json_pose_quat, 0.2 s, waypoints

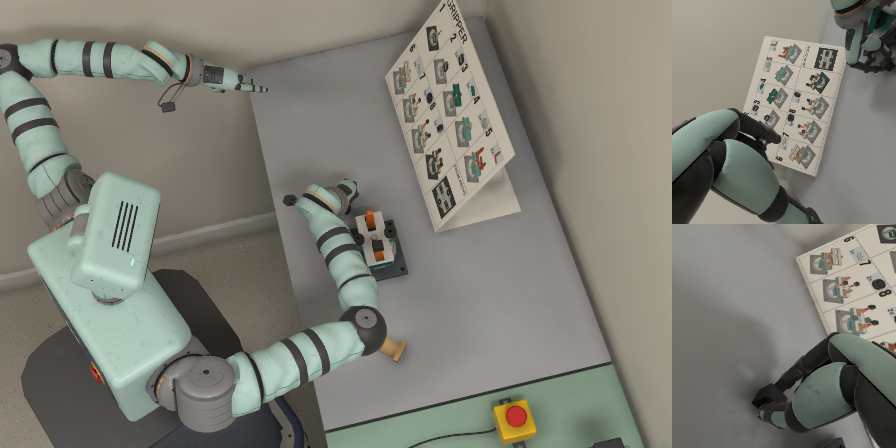R 537 42 20, 0 0 -100, 94 35 0, 5, tips 13 26 105, 13 51 106, 5 37 62. L 478 302 223, 45 8 -89, -63 73 -26, 61, tips 13 11 103, 13 -89 104, 5 -37 63. Base. Camera 74 -784 1838, 21 40 -89, 81 -59 -7
{"right": {"position": [0.537, 0.042, 0.020], "rotation": [0.001, 0.568, 0.823, 0.002], "gripper": 0.005, "thumb": [0.013, 0.026, 0.105], "index": [0.013, 0.051, 0.106], "middle": [0.005, 0.037, 0.062]}, "left": {"position": [0.478, 0.302, 0.223], "rotation": [0.232, -0.365, 0.900, -0.049], "gripper": 0.061, "thumb": [0.013, 0.011, 0.103], "index": [0.013, -0.089, 0.104], "middle": [0.005, -0.037, 0.063]}, "base": [0.000, 0.000, 0.000]}

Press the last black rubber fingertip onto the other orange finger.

{"right": {"position": [0.536, 0.042, 0.020], "gripper": 0.000, "thumb": [0.015, 0.041, 0.100], "index": [0.016, 0.037, 0.101], "middle": [0.005, 0.037, 0.059]}, "left": {"thumb": [0.013, 0.010, 0.103]}}
